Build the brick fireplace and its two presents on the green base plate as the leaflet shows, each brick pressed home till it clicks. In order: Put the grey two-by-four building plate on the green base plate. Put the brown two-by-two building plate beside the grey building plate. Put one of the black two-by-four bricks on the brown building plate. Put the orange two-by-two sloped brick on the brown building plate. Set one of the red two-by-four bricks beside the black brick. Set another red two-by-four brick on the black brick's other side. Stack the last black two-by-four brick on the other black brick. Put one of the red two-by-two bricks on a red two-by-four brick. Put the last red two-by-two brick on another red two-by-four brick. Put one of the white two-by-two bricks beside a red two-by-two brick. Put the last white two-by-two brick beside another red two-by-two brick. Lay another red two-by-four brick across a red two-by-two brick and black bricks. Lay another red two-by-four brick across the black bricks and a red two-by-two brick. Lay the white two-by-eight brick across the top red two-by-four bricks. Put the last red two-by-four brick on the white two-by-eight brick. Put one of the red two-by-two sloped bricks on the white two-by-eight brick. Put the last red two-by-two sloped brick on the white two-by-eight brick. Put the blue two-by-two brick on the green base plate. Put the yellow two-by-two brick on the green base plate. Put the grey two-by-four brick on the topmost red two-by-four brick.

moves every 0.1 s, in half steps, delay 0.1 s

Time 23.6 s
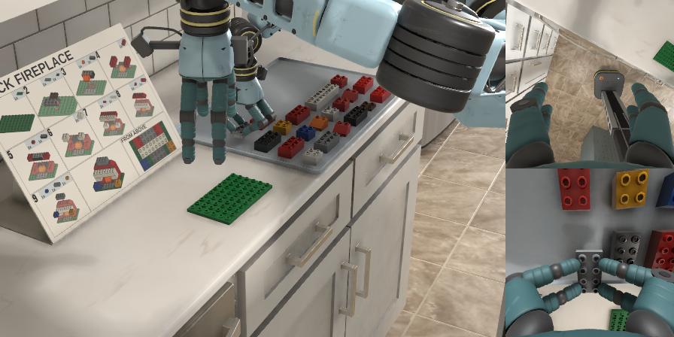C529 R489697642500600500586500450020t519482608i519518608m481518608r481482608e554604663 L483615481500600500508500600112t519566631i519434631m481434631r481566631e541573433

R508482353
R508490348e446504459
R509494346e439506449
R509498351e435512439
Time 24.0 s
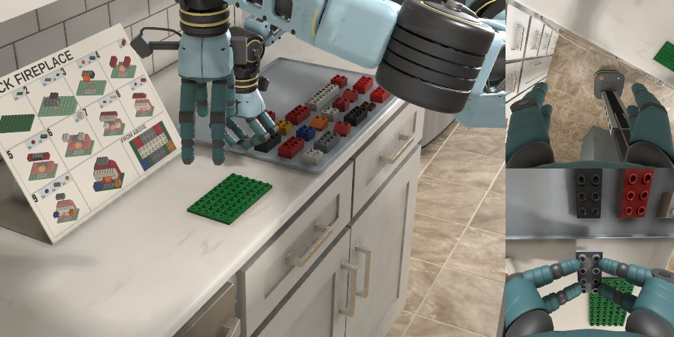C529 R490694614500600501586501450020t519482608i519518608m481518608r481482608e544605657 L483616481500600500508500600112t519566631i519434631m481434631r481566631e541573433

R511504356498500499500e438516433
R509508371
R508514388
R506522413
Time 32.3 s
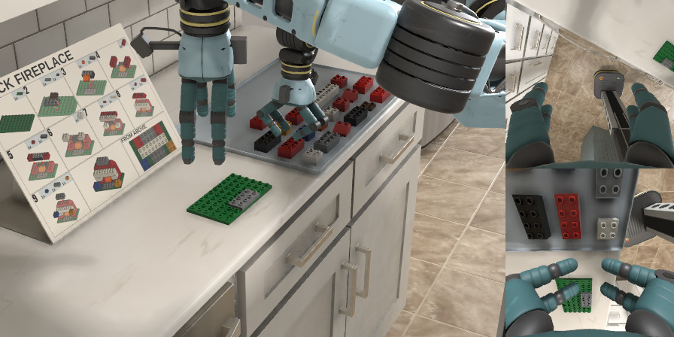C529 R516688621493599489587500450027t519479609i519521609m481521609r481478609e573600672 L483615481501600500508500600112t519566631i519434631m481434631r481566631e541573433

R590498632486496507500e659468496
R588498631486496507500e643474484
R589500629486498507500e622480476
R589502629486498507500e603484471
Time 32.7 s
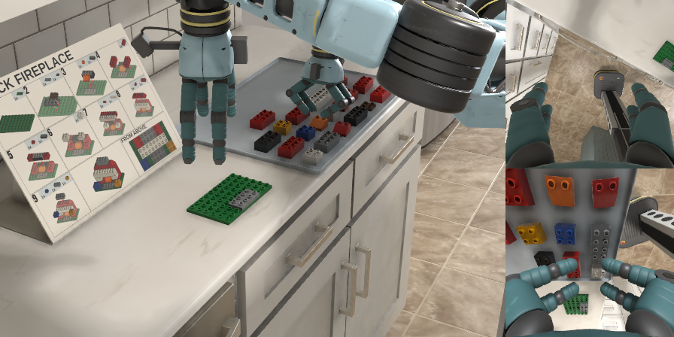C529 R531687643489597480588500452027t519479609i519521609m481521609r481478609e601595673 L483615481500600500508500600112t519566631i519434631m481434631r481566631e541573434

R589504629488498508500e580490472
R588506627489496506500e561496477
R584508622490496507500e542506484
R574512609491498505500e524510491
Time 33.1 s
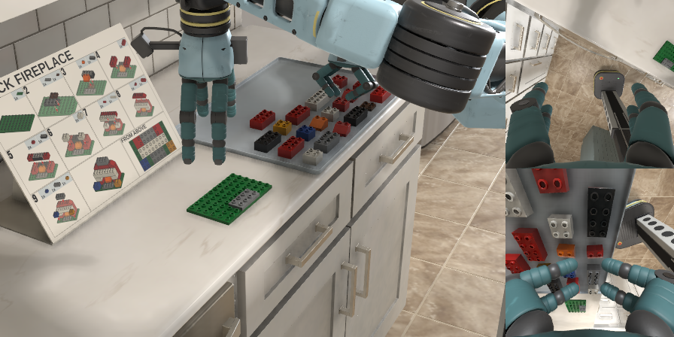C529 R546688665485595472588500453027t519479609i519521609m481521609r481478609e616593668 L483615481500600500508500600112t519566631i519434631m481434631r481566631e541573434

R563516594494498504500e511516496 Le497502501
R551522573
R538528552
R524528530500500500500
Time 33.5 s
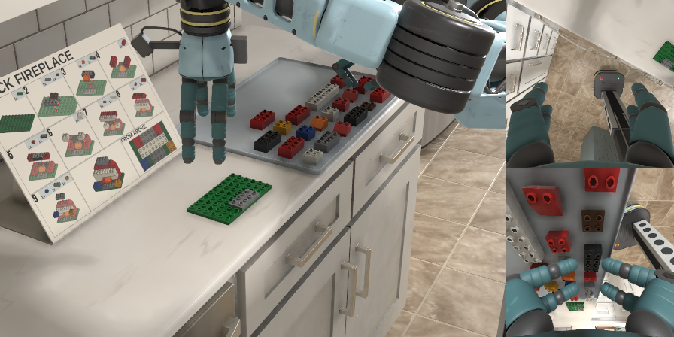C529 R557691682482593467589500454027t519479609i519521609m481521609r481478609e619595666 L483615482500600500508500600112t519566631i519434631m481434631r481566631e541573434

R511522514
hold
R503504499
hold
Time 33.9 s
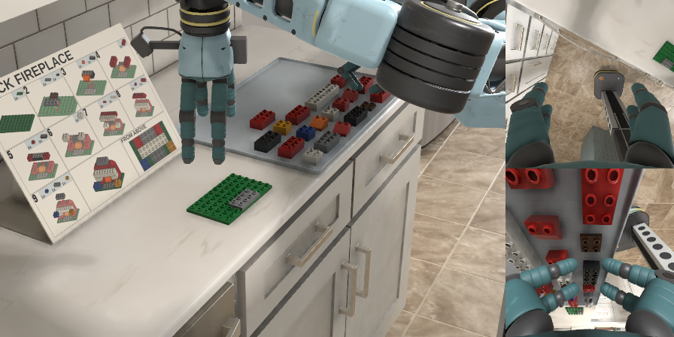C529 R560695686482592466589500454027t519479609i519521609m481521609r481478609e617597667 L483615482500600500508500600112t519566631i519434631m481434631r481566631e541573434

hold
R501500498
hold
R502506496
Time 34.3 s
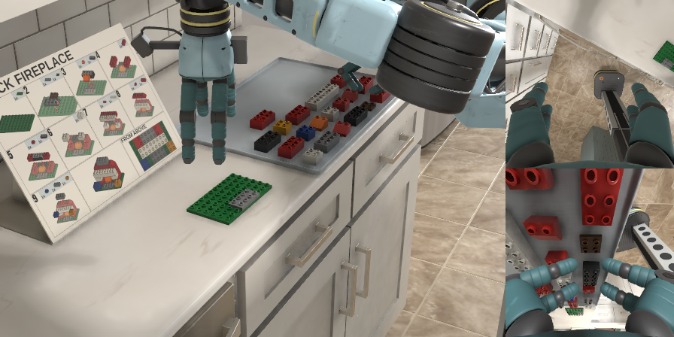C529 R560695686483593467589500454027t519479609i519521609m481521609r481478609e617597667 L483615481500600500508500600112t519566631i519434631m481434631r481566631e541573434

R503516493
R502528490
R501534492
R501532494
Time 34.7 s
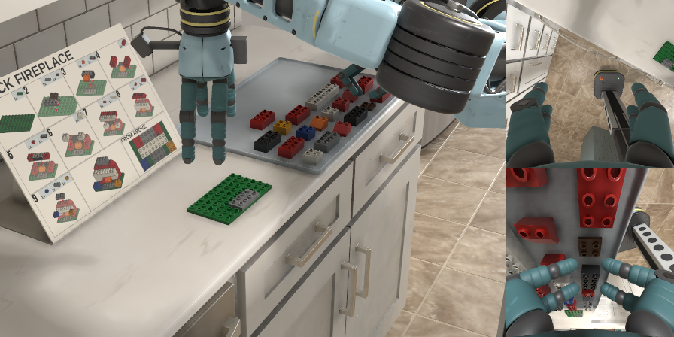C529 R560698685483593466589500454027t519479609i519521609m481521609r481478609e616597668 L483615481500600500508500600112t519566631i519434631m481434631r481566631e541573434

R502526496
R503518497
R503510499e487496505
R503504499e489494504
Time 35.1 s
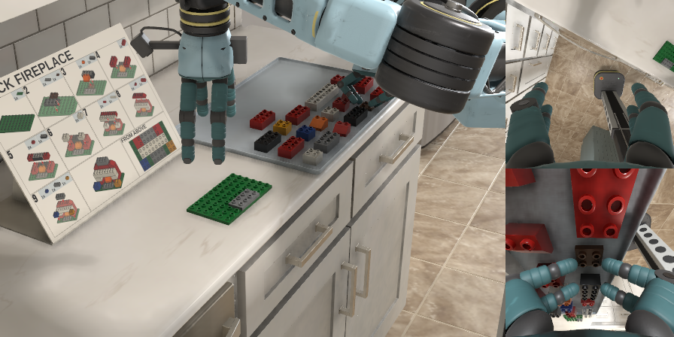C529 R560703685483593466589500454027t519479609i519521609m481521609r481478609e613599669 L483615482500600500508500600112t519566631i519434631m481434631r481566631e541573434

hold
R501500498
hold
hold
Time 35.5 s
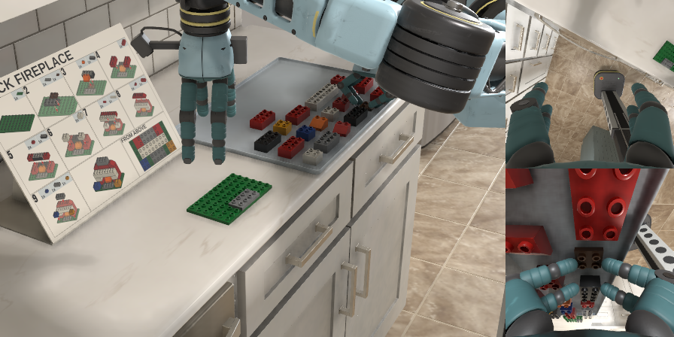C529 R560703685483593467589500454027t519479609i519521609m481521609r481478609e612598669 L483615482500600500508500600112t519566631i519434631m481434631r481566631e541573434

hold
hold
hold
R502498496
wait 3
Rt500505500i500495500m500495500r500505500
hold
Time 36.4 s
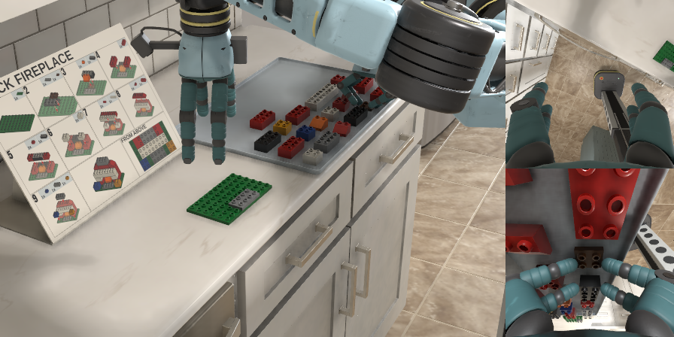C529 R560703685483593467589500454027t519479609i519521609m481521609r481478609e612598669 L483615482500600500508500600112t519566631i519434631m481434631r481566631e541573434

Rt500505500i500495500m500495500r500505500
Rt500499500i500501500m500495500r500505500
Rm500495500r500505500
Rm500495500r500505500
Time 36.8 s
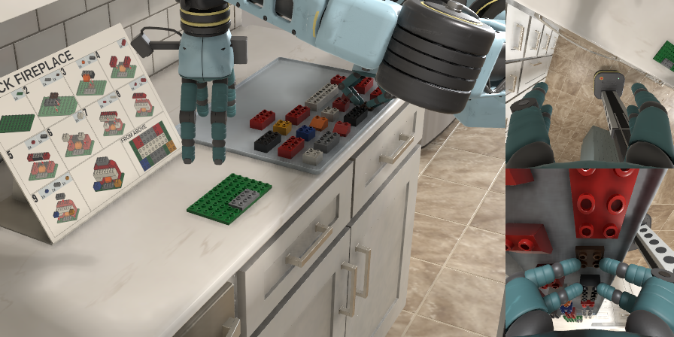C529 R560703685483593467589500454020t519482609i519518609m481516609r481484609e612598669 L483615481500600500508500600112t519566631i519434631m481434631r481566631e541573434

Rm500495500r500505500
Rm500495500r500505500
Rm500495500r500505500
Rm500495500r500505500
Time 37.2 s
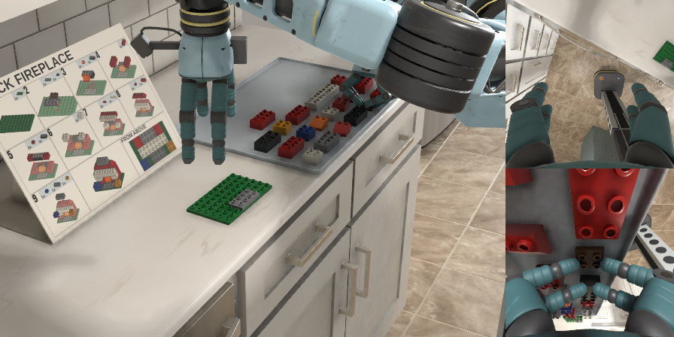C529 R560703685483593467589500454023t519481609i519520609m481510609r481489609e612598669 L483615482500600500508500600112t519566631i519434631m481434631r481566631e541573434

Rm500495500r500505500
R501500498t500502499i500497499m500499499r500501498
Rt500503498i500495498m500498497r500502497
Ri500496498
Rt500503499i500496498m500497498r500503498
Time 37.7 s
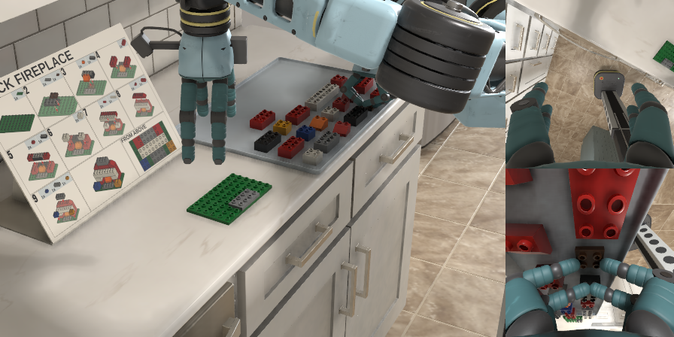C529 R560703685483593467589500454020t519482608i519518609m481506608r481494608e612598669 L483615481500600500508500600112t519566631i519434631m481434631r481566631e541573434

Rm500498499
Ri500495498m500497498r500503498
Rt500503499r500504498
Rt500504498i500493497m500496497r500505497
Rm500495497
Rt500505497i500492496m500494496r500506496
Ri500491495
hold
R503498499
R503496499
R503488499t500505498i500493496m500495497r500505497e499490502
R502478496t500503499i500495498m500498499r500502499e504484500
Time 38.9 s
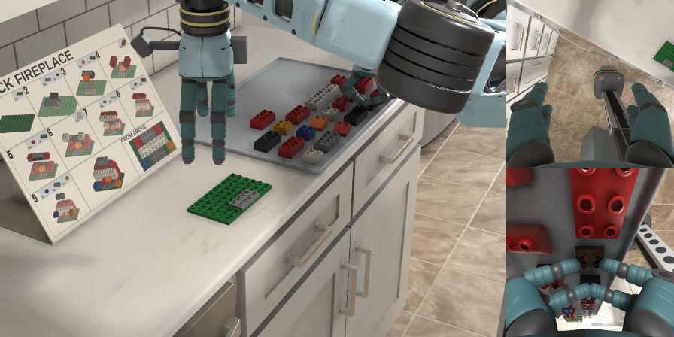C529 R560703685483593467589500454020t519482608i519518609m481506608r481494608e612598669 L483615482500600500508500600112t519566631i519434631m481434631r481566631e541573434

R495466487500498500500i500496498
R484454473500494500500
R466450448500486500500
R444456418500476500500i500495498r500503498
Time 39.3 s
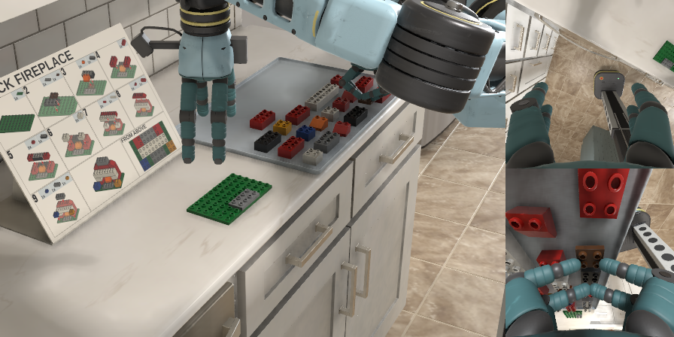C529 R558697682483593467590500456020t519482609i519519609m481506608r481494609e614595669 L483615482500600500508500600112t519566631i519434631m481434631r481566631e541573434

R426466395500466500500t500503498i500494497m500496497r500504497
R416476379500456500500t500504498
R412482373500448500500t500505497i500492496m500495496r500505496
R411488371498442499500t500504498i500493496m500496497
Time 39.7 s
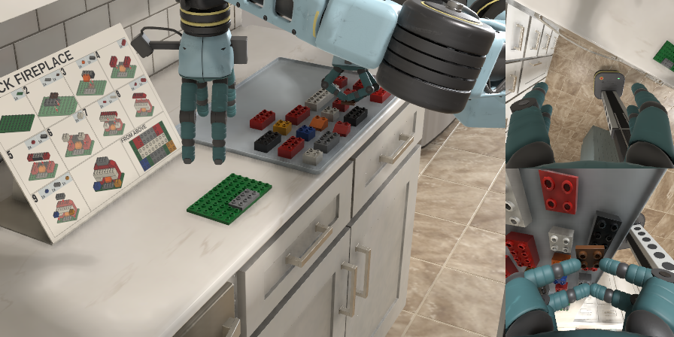C529 R546692665491593465597500475020t519482609i519518609m481506608r481494608e610592670 L483615481500600500508500600112t519566631i519434631m481434631r481566631e541573434

R413492372498438499500t500502499i500496498m500498499r500502499
R411496371499436502500
R411496371499434502500
R409498370499432502500i500495497r500503498e352530489
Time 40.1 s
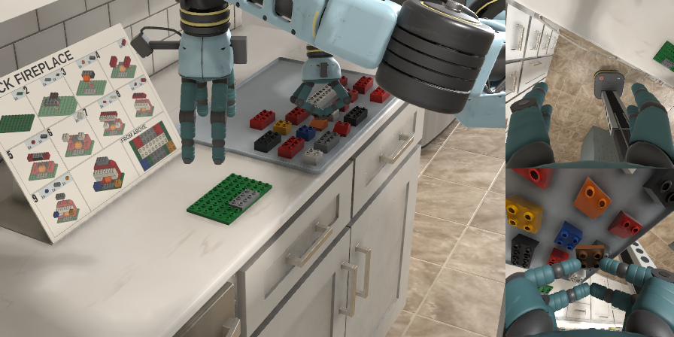C529 R530691643505593463599499512020t519482609i519518609m481506608r481494609e593596673 L483615482500600500508500600112t519566631i519434631m481434631r481566631e541573434

R409498370499432502500
R411498371499434502500i500496498r500502498
R411498371502436501500t500503498i500495497m500497498r500503497
R412498369501438503500t500504498i500494497m500496497r500504497
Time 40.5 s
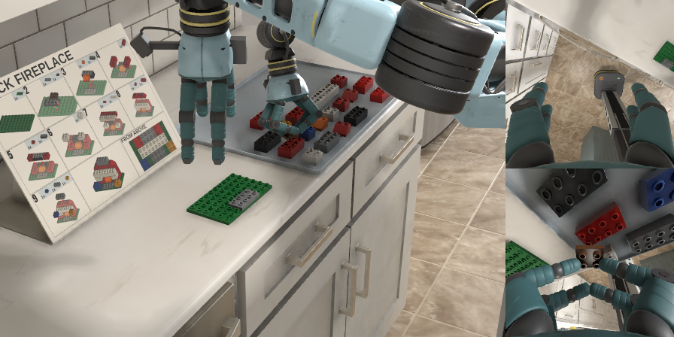C529 R513691619520593469584499554020t519482609i519518609m481506608r481494608e561602667 L483616481500600500508500600112t519566631i519434631m481434631r481566631e541573433

R413500372501442503500i500493496
R416504373499448502500t500505497m500495496r500505496
R423508383499456502500i500492495m500494496r500506496
R430514397499464502500i500491495
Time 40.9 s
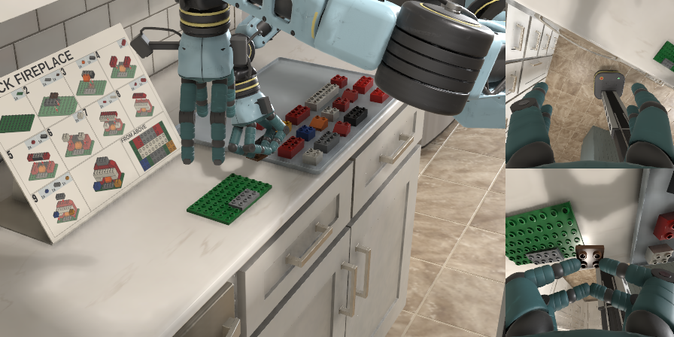C529 R499691600529593476565499576020t519482609i519518609m481506608r481494608e543606655 L483616481500600500508500600112t519566631i519434631m481434631r481566631e541573433

R443520416499474502500t500506497m500494496r500506496
R458526437501484503500
R474528460500490504500
R488526482
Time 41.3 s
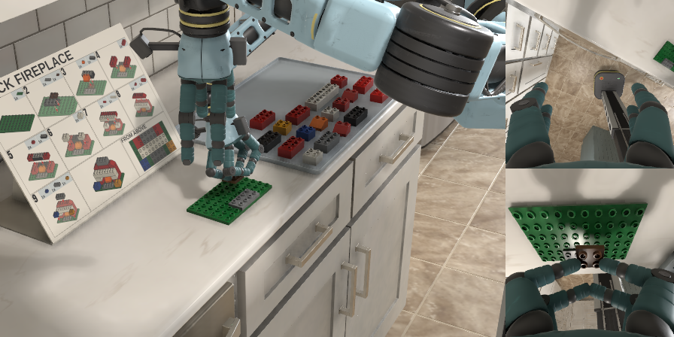C529 R489695585532593481552499585020t519483609i519519609m481506608r481494608e529612635 L483616481500600500508500600112t519566631i519434631m481434631r481566631e541573433

R495518496
R501510503t500505497i500492495m500495497r500505496
Rt500503498i500494496m500498498r500503498
Rt500502499i500495497m500498499r500502499
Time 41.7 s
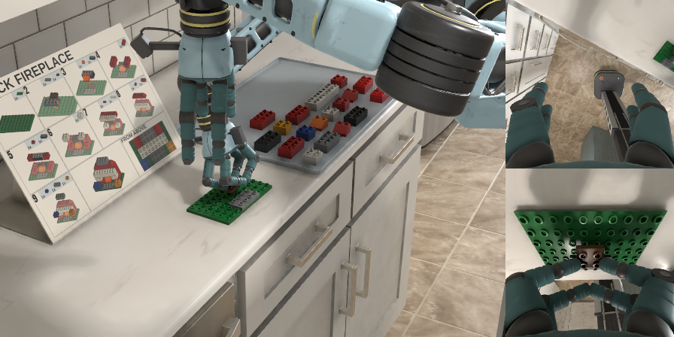C529 R488698584531593481551500586020t519483609i519519609m481506608r481494608e529613633 L483616481500600500508500600112t519566631i519434631m481434631r481566631e541573433

hold
hold
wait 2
R503498503
hold
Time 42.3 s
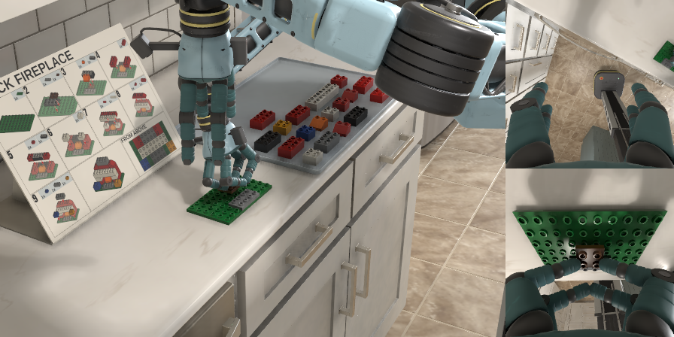C529 R488698584531593481551500586020t519482609i519518609m481506608r481494609e529613633 L483616481500600500508500600112t519566631i519434631m481434631r481566631e541573433

R503500503
hold
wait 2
R504500500501500503500e495494496
R504504500504500506500
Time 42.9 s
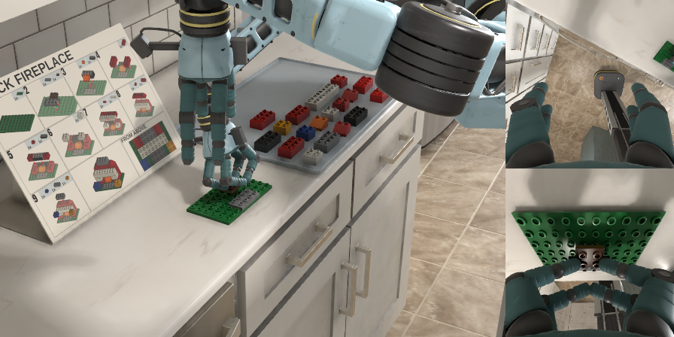C529 R488698585531593481551500586020t519482609i519518609m481506608r481494609e529613633 L483616481500600500508500600112t519566631i519434631m481434631r481566631e541573433

R504508500
R504514500
R504514500501500503500
R504512502
